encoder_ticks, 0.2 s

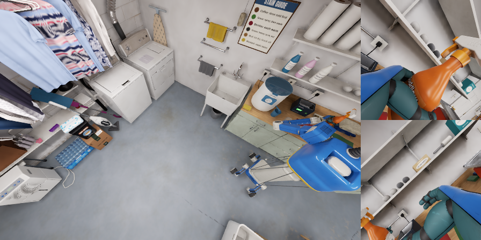R joints 0 70 -10 136 -129 10 -73, 481 -141 1273, 18 98 -5, 98 -18 0, 76, tips 15 1 124, 21 92 125, 4 92 126. L joints 3 41 -11 131 30 -26 105, 539 129 1239, 39 -92 0, -92 -39 1, 62, tips 15 -10 125, 21 -92 126, 4 -82 124. Torso joints 770. Base. Camera -1177 547 2350, 27 40 -88, 84 -55 1
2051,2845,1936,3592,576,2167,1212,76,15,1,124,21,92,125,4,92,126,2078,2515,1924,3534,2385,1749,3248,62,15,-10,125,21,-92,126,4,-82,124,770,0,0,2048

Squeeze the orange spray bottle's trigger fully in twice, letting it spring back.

2176,2704,1870,3580,519,2290,1213,76,15,1,124,21,93,125,4,92,126,2143,2575,1808,3487,2466,1842,3205,47,19,-34,123,20,-73,127,4,-77,123,771,0,0,2048
